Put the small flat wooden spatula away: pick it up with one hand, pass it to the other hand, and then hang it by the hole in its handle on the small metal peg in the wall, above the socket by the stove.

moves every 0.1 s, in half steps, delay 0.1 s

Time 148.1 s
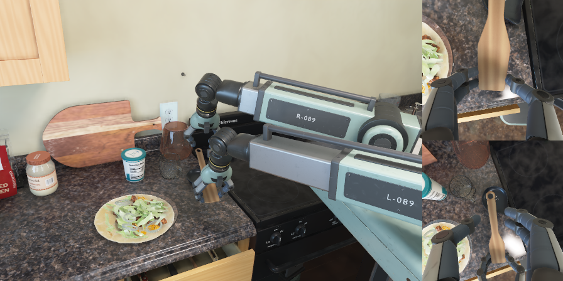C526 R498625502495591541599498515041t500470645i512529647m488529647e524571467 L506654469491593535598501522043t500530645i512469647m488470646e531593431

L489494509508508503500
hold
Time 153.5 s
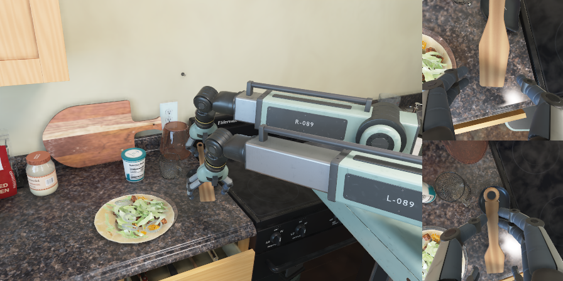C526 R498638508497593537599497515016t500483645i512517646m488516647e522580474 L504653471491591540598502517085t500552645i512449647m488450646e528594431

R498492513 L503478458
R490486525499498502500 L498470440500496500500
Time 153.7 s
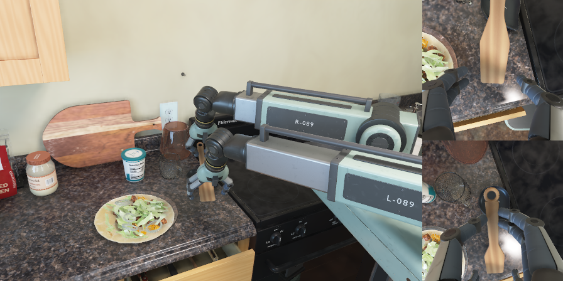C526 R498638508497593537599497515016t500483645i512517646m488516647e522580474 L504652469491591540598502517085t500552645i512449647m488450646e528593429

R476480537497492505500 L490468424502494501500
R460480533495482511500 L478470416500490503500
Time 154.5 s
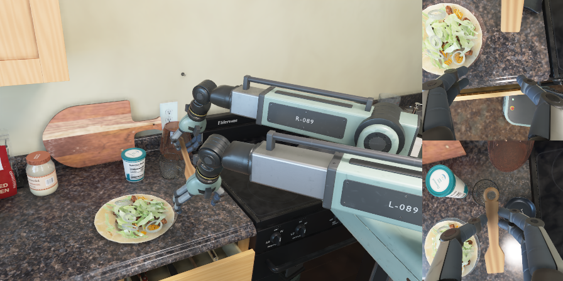C526 R481635511471591529589515542016t500483645i512517646m488517647e520578481 L495644442484591539595503531085t500552645i512449647m488450646e527586407

R432476482502466531500 L473484424500486503500
R434470483507468532500 L478488438499488502500
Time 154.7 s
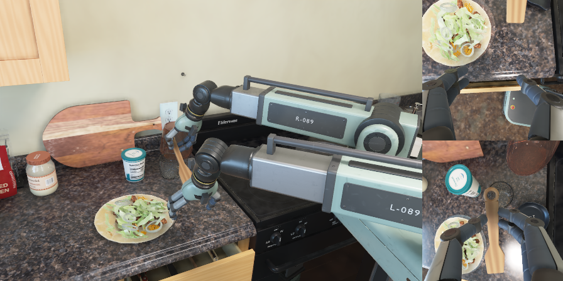C526 R476634510462589526584521550016t500483645i512517646m488517647e520579481 L493643436482590539594504534085t500552645i512449647m488450646e526585401

R434466485509470533500 L483490454500490500500
R436460489512472535500 L489494470
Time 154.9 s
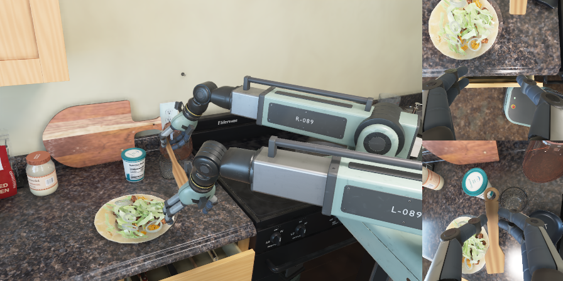C526 R468631508449583523575529560016t500483645i512517646m488517647e521579482 L490641430480590538592504539085t500552645i512449647m488450646e525585396

R440454492513474536500 L494496484
R442450496516478536500 L499498492
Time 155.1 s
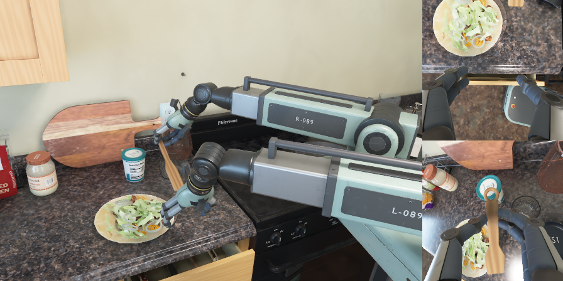C526 R462627508439577521566534567016t500483645i512517646m488517647e521579482 L489641427479590538591504540085t500552645i512449647m488450646e525584394

R447444499518480537500
R451440504521484537500
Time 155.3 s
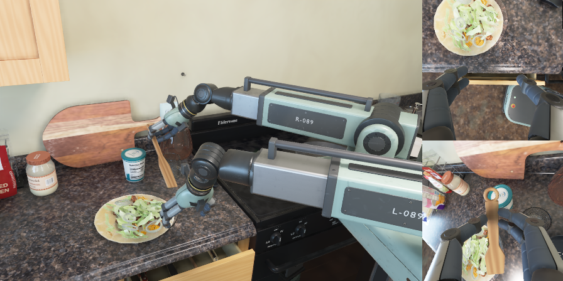C526 R457623507430569520557537573016t500483645i512517646m488517647e521580482 L489641427479590538591504540085t500552645i512449647m488450646e524584393

R456436510522488538500
R460434516525492537500
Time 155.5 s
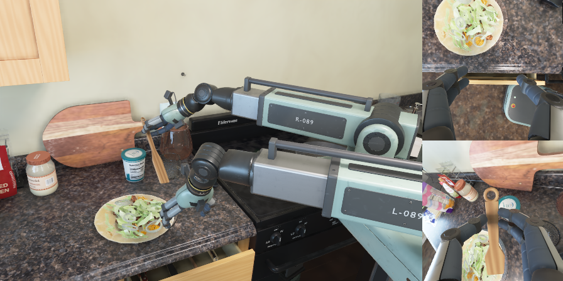C526 R452617508422559520549538578016t500483645i512517646m488517647e521580482 L489641427479590538591504540085t500552645i512449647m488450646e525584393

R467432523528496537500
R474430530529502535500
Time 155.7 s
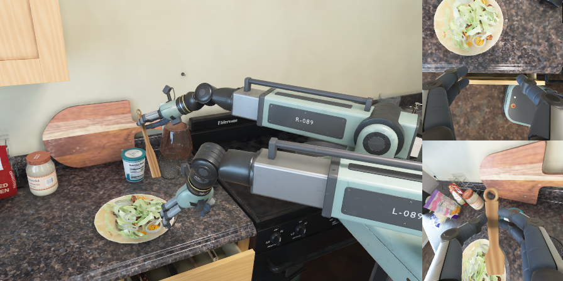C526 R449611510415549522543538582016t500483645i512517646m488517647e522580483 L489641427479590538591504540085t500552645i512449647m488450646e525584393

R483430537530508534500
R492432546530512531500
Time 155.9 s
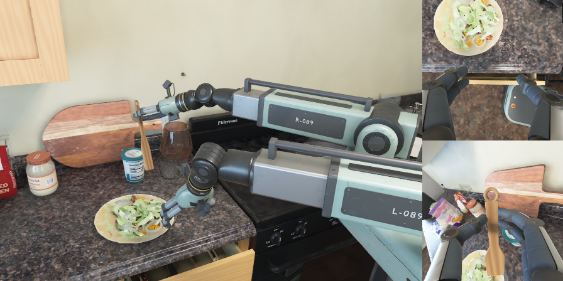C526 R447607512412540525540535584016t500483645i512517646m488517647e522581483 L489641427479590538591504540085t500552645i512449647m488450646e525584393

R502434553531518529500
R511440557532524525500
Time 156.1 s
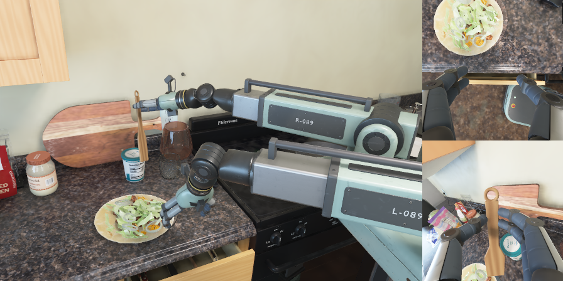C526 R446599517409526533540530586016t500483645i512517646m488517647e522581483 L489641427479590538591504540085t500552645i512449647m488450646e525584393

R522446562529528521500
R528450564529532518500
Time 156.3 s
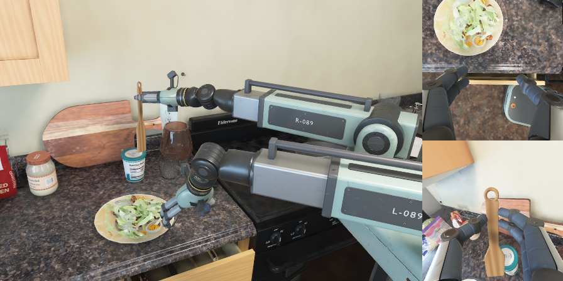C526 R447594522411516542545525586016t500483645i512517646m488517647e522582484 L489641427479590538591504540085t500552645i512449647m488450646e525584393

R536452567527534514500
R543456564526536511500
